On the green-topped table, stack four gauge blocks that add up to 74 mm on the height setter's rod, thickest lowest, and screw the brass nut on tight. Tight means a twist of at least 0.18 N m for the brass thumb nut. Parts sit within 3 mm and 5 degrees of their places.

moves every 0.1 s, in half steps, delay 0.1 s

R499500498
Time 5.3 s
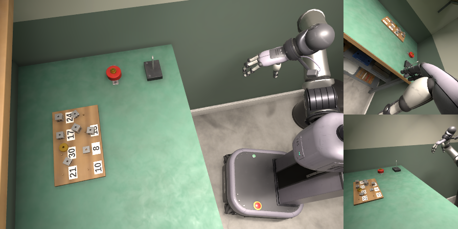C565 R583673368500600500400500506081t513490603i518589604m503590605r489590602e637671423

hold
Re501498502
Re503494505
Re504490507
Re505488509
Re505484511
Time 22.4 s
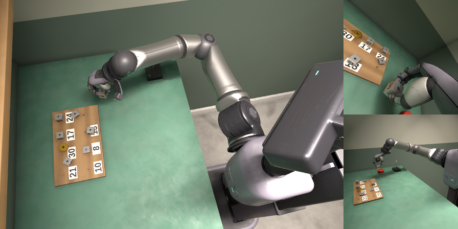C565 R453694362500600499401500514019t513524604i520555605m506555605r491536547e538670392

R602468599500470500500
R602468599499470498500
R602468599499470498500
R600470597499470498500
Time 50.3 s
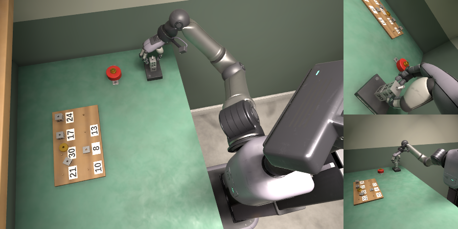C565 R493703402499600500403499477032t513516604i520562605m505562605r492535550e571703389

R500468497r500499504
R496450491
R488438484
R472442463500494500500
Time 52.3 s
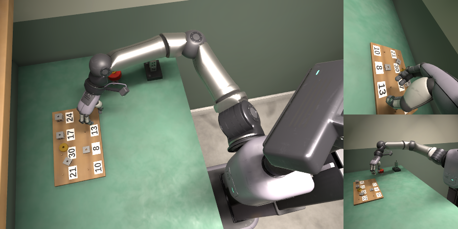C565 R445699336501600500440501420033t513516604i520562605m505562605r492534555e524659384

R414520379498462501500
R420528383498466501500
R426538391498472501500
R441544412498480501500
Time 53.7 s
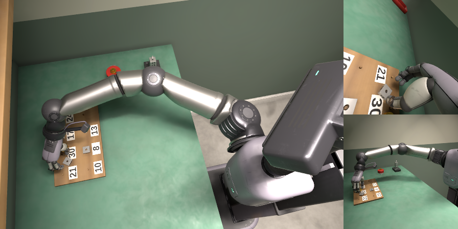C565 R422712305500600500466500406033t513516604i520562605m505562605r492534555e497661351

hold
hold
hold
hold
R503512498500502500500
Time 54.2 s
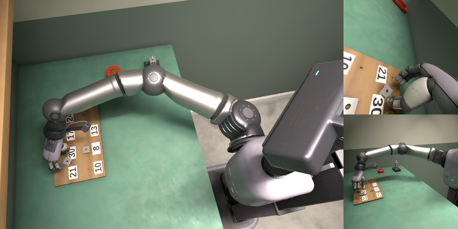C565 R422712305500600500466500406033t513516604i520562605m505562605r492534555e497661352

R503528498500504500500
R503538498
R503538498500504500500t500504500i500495500m500495500
R503528498t500505500
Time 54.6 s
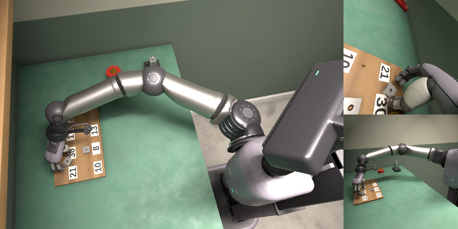C565 R422716305500600500465500406033t513516604i520562605m505562605r492534555e497662352

R503516498i500495500m500495500
Rt500504500i500494500m500494500
Rt500504500i500495500m500495500
Rt500499500i500494500m500497500
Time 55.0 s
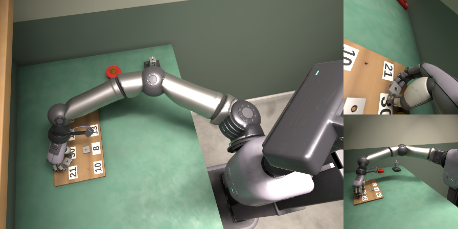C565 R422719305500600499464500407022t513521604i520555606m505555606r492534555e497663352

Rt500506499i500498499m500498499
Rt501513497i499496498m500495498r500500498
Rt502519494i499494497m500493496
R502490499t502517495r500500497
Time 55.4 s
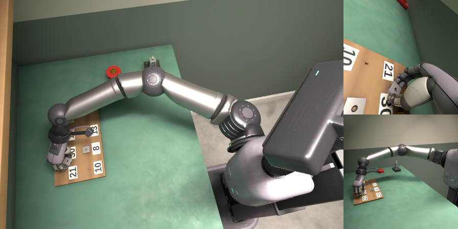C565 R422719305500600500464500407020t513521604i520554605m505554606r492534555e497663352

R502472499t501517495i499491498m499491497
R506450505501502502500m499491497r500500498e508484514
R516436518r500500498e520474530
R532432543500508500500
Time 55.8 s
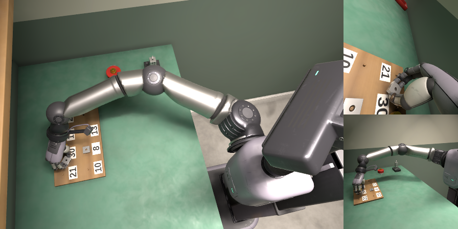C565 R422716305500600500464500407019t513522604i520554606m505554605r492534552e497662353

R552436569500516500500t502517495r500500498
R567448590500526500500
R580458603500532500500r500501498
R583468608499534498500
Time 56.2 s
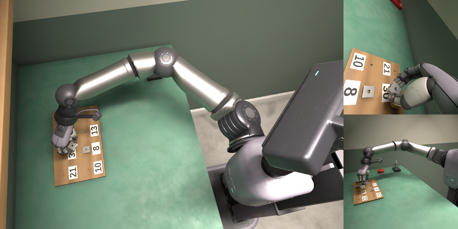C565 R429706315500600500457500410019t513522604i520554606m505554605r492534550e505656365

R586472611499536498500
R584474609499536498500i498491497r500501499
R584474609499536498500
R584476609499536498500
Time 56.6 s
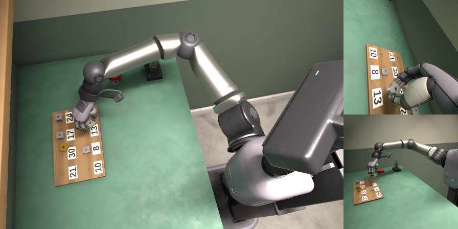C565 R444700336500600499437499422019t513522604i520554606m505554605r492535548e523657383

R584476612499536498500r500501499
R584476612500536500500
R582474613502536499500e585608524
R582474613502536499500
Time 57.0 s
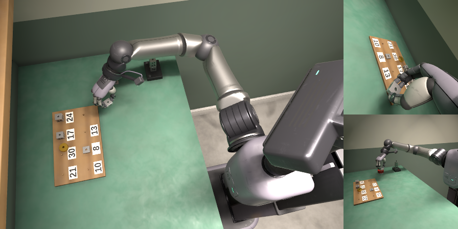C565 R458696354499600498423498436019t513522604i519554606m505554605r492536547e540673393

R585474616502538496500
R585474616500538497500
R585474616500538497500
R583474618500536497500
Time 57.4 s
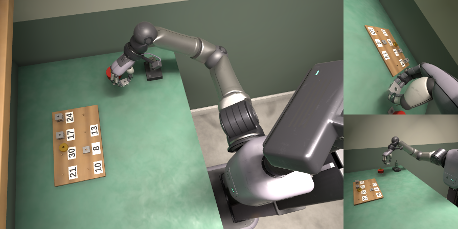C565 R471692373499600498411498454019t513522604i519554606m505554605r492536547e551688394

R585476616500536497500
R581478612500532497500e544522495
R576482601500524497500e538512497
R562490583502516496500
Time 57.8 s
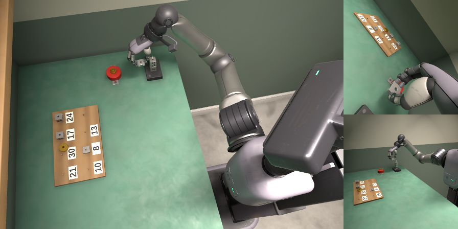C565 R484689391499600497404498472019t513522604i519554606m505554605r492536547e559695393

R547500562
R530506540e522500499
hold
hold
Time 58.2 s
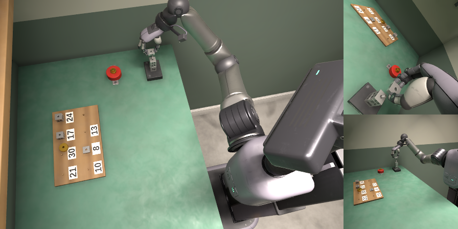C565 R492689402501600498403500477019t513522604i519554606m505554605r492536547e563696392

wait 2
R499498498
hold
R499504498501498502500t500517495
R500514497502496503500
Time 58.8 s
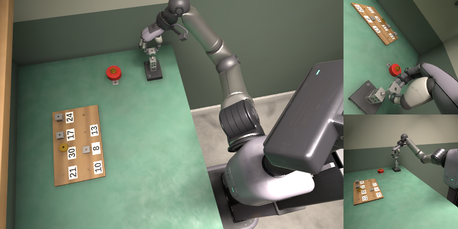C565 R492689402501600498403500477019t513522604i519554606m505554605r492536547e564696392

R502522496502494503500
R503526498
R502526499
R500526497
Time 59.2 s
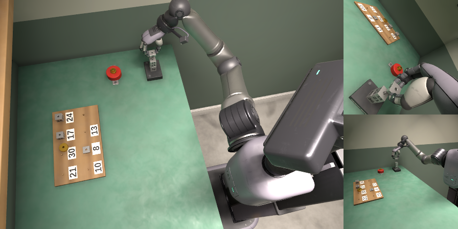C565 R492693402499600499403499474019t512522604i519554605m505554605r492536547e566698392

R500530497
R499534498
R499530498
R499520498
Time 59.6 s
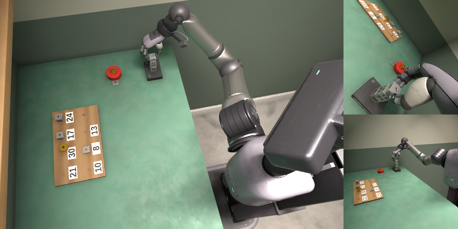C565 R492697402499600499403499474019t512522604i519554605m505554605r492536547e568700391

hold
hold
hold
hold
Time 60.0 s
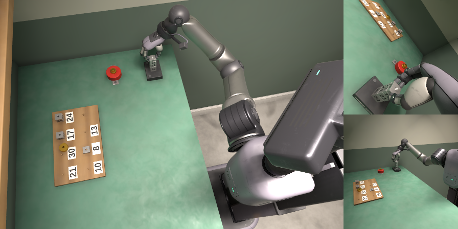C565 R492700402499600499403499474019t512522604i519553605m505554605r492536547e569701390

R499498498500502500500t502513497i500494498m500494498
R499498498500504500500t501504499i500498499m500498499
Rt500499500i500501500m500501500
R500500497t499498500i499502500m500502500
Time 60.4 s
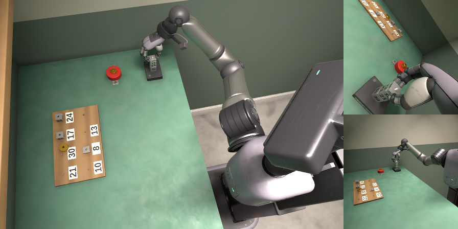C565 R492700402499600499403499475020t512522604i520554605m505554605r492536547e569701390

Rt499497500i499503500m500503500
Rt500496500i500504500m500504500
Rt500496500i500506500m500506500r500499504
Rt501498500r500498505
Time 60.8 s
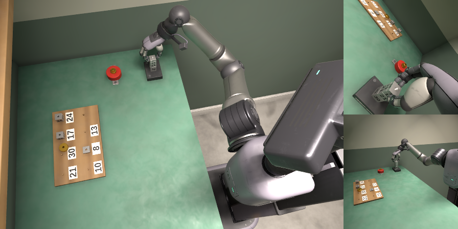C565 R492700402499600499403499476028t512518604i519558605m505558606r492536547e570701390

Rr500498506
Ri501501500r500499504
Rr500500503
Rr500500502
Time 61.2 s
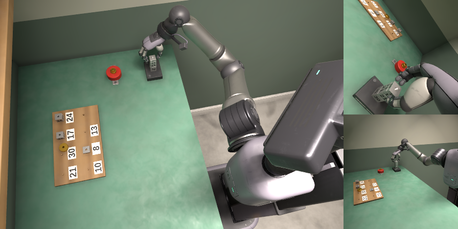C565 R493700402499600499403499476033t513516604i520562605m505562606r492534554e570701390

R498500497
hold
hold
R498498497
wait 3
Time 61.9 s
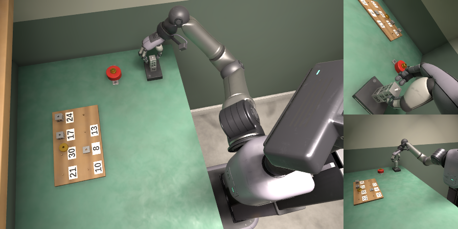C565 R492700402499600499403499476033t513516604i520562605m505562606r492534555e569701390

R498480497
R495462494t500498500i500503500m500503500
R482450479
R465452456
R441466432e460474513
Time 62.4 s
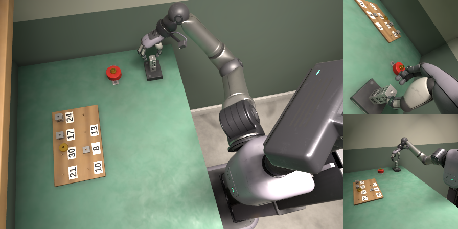C565 R491696401499600499403499476036t513515604i520564605m505564606r492534555e568699391

R423484410
R410500397
R406508391
R403514388
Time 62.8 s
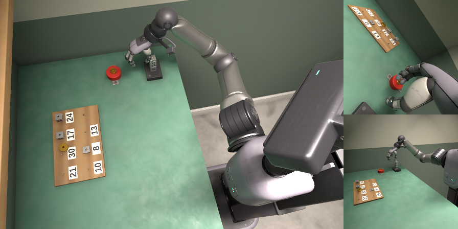C565 R480692389499600499403499476038t512514604i520565605m505565606r492534555e561694393

R403516388
R403518388
R403518388
R403518388
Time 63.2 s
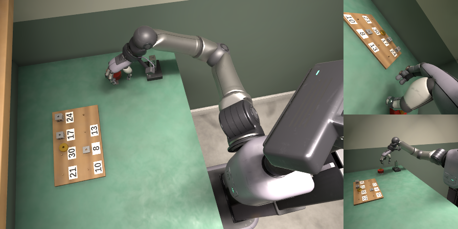C565 R464694371500600500403500476038t512514604i520565605m505565606r492534555e551684395

R404518389
R403518388500500500500
R403516388
R403516388
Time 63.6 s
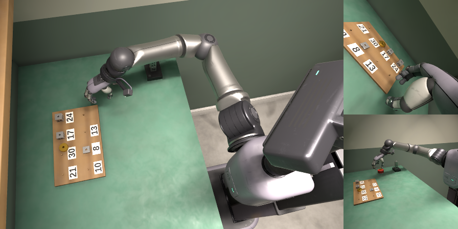C565 R449697353500600500403500476038t512514604i520565605m505565606r492534555e536669392

R403518388
R403520388
R406524391
R412532396
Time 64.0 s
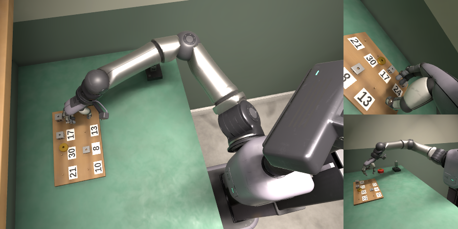C565 R433700335501600500403501476038t512514604i520565605m505565606r492534555e519656380

R422540409e422500409
R442544433e440514430
R465544456
R483530478
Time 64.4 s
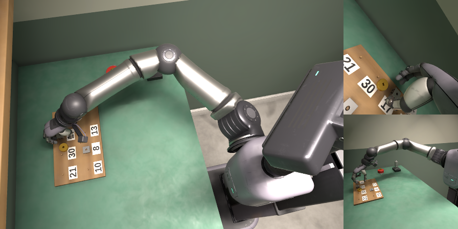C565 R419706320501600500403501476038t512514604i520565605m505565606r492534555e506654365

hold
R499504496
hold
hold
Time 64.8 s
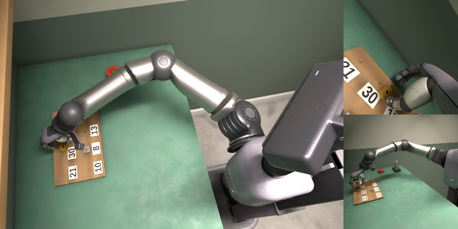C565 R417710317500600499403500476038t512514604i520565605m505565606r492534555e503656362

hold
hold
hold
R504496499
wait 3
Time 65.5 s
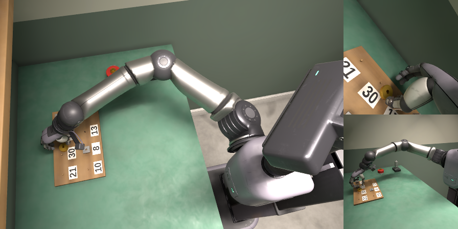C565 R417710317500600499403500476038t512514604i520565605m505565606r492534555e503656362

hold
R502514499
R502530499
R503542498
R502540496t500505500i500496500m500495500
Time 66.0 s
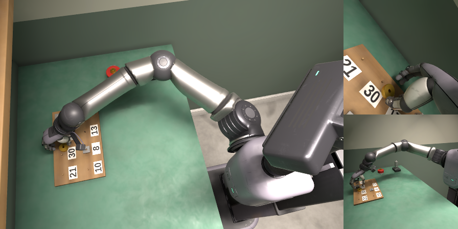C565 R417712317500600499403500476038t512514604i520565605m505565606r492534555e503656362

R502530499i500495500m500494500
R502516499t500505500i500495500m500494500
Rt500504500i500495500m500494500
Rt500504500i500495500m500494500
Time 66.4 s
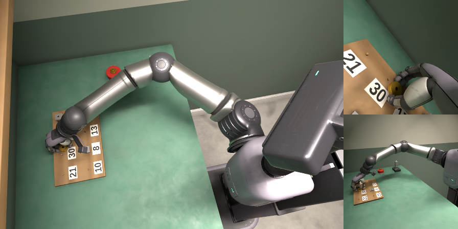C565 R417718317500600499403500476029t513519604i520560605m505560606r492534555e502658362

Rt500498500i500495500m500499500
Rt500498500i500494500m500500499
Rt500507498i499498499m500496498
Rt501515497i499497499m500493498r500500498
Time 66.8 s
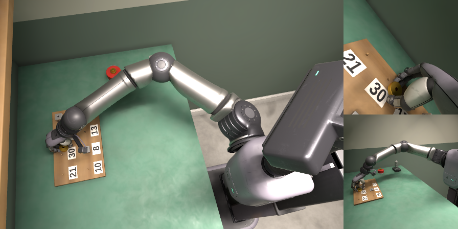C565 R417718317500600499403500476026t512517605i521555606m505557605r492534555e502658361

R502490499t501511498i499499499m500495499
R502472499t501510498i499497499m500495499r500500497
R504452502t501511498i499495499m499494498
R510436507t501512497m499493497r500500498
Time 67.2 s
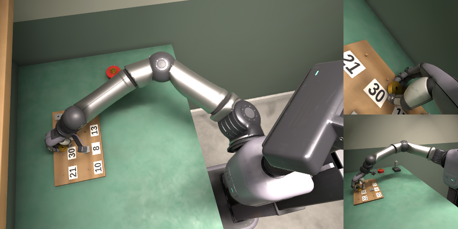C565 R417716317500600499403500476023t513520604i520556605m506556606r492534553e503658362

R525430524r500500498e527484532
R545432546500498500500t501513497i499493498m500492497r500500498
R566442571t501515496r500500498
R580454587500496500500t501517496i499492498m500491497r500501498
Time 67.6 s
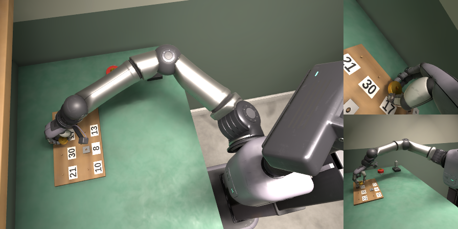C565 R420707320500600499403500476022t513521604i520556606m505555605r492534551e506655366

R589464596r500501498
R593472598502496499500r500501498
R593474598502496499500
R594476599502494499500
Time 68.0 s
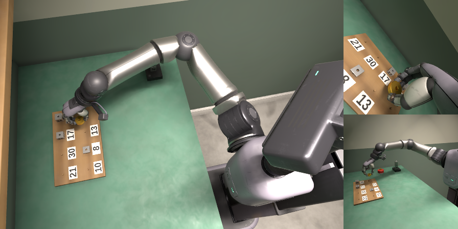C565 R435700338499600499403499474022t513521605i520556606m505555605r492535548e520657381

R594476599
R593476600499496498500t500516495r500501499
R593476600499496498500
R594476602500496497500
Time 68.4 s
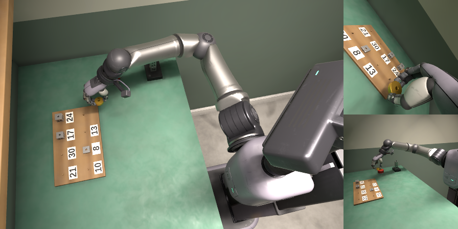C565 R450696355499600499404499472022t513521604i520556606m505555605r492536547e536669392

R594478602500494497500e571580512
R594478602e569570506
R594476602502496499500
R594476602502496499500
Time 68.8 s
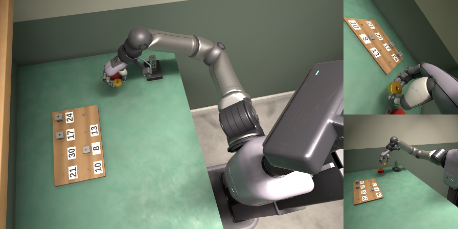C565 R465692372500600499405499469022t512521604i520556606m505555605r492536547e549683395

R592476603502496499500
R592476603500496497500
R588480597500496497500
R580484587
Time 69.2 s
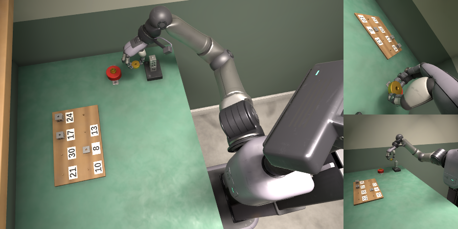C565 R480689389500600499406500467022t512521604i520556606m505555605r492536547e557691394

R567492572e530508497
R551502554e529504498
R531506534
R516506518
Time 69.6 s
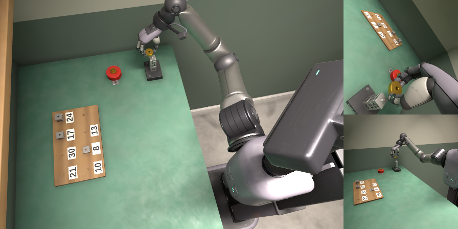C565 R491688400500600499406500466022t512521604i520556606m505555605r492536547e562694393

hold
hold
R500498497
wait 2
R502508499501500502500
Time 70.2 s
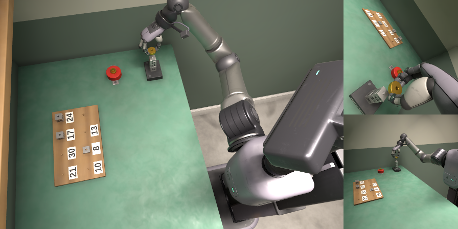C565 R492689402501600499406501466022t512521604i520556606m505555605r492536547e564694393

R502518499502500503500
R503524500
R502528499
R500528497
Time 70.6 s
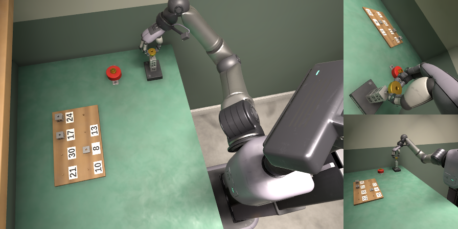C565 R493691402500600500406500466022t512521604i520556606m505555605r492536547e565696393

R500526497
R500518497
hold
hold
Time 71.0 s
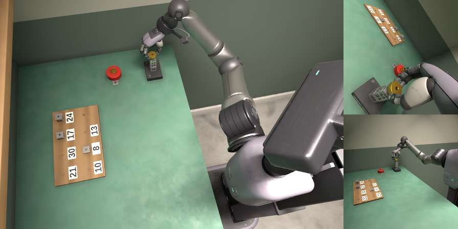C565 R493695402499600500406500466022t512521604i520556606m505555605r492536547e567698392

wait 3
R498500497
R496500495
hold
hold
R498500497500548500500t502526491i499488496m500487494r500500501e517514492
R498500497502598499500t504536484i498483494m500482491
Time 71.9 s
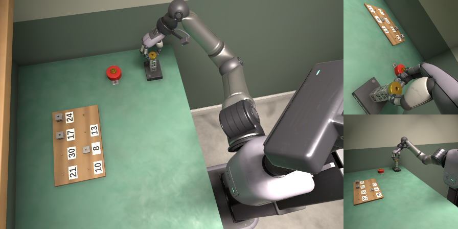C565 R493696402499600500406499466022t512520604i520555605m505555605r492536547e568698392

R498500497502638499500t504537483e528512491
R498500497501652502500t506538482i497483493m498480490
R498500497501656502500t509538482r500500499
R498498497502656503500t509530489i498488496m496484493e485438524
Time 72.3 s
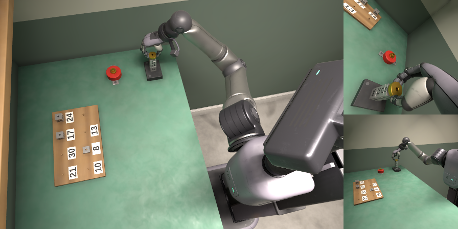C565 R493696402501600501404501528019t506522604i520553605m509555605r492536547e571700391

R499498498502648503500t504510498i499496499m499494498r500501500e476408531
R500498497504638502500t501499500i500501500m501500500r500500501e463392530
R499500496503610500500t501498500i500502500m501502500e458402521
R499500496501568502500t501497500i500503500m501502500
